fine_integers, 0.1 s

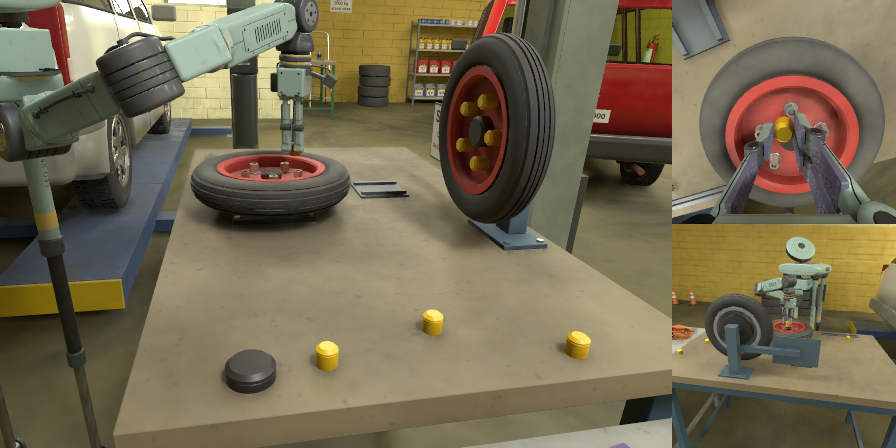R 693 165 150, -1 0 -100, -1 -100 0, 24. Base. Camera 914 -836 357, -12 93 -35, 99 14 3
69325,16532,15028,-31400,153,96,2416,0,0,0

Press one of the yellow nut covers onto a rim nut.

70283,15395,13228,-31427,169,16,1337,9,20,1
